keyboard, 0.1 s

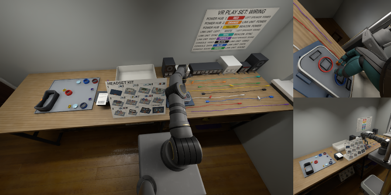R 289 680 499, 1 100 0, 9 0 -100, 20, tips 13 23 105, 18 55 105, 3 56 105. Base. Head -5 55. Camera 1538, 0 82 57, 100 0 0

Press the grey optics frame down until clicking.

> d1 f5
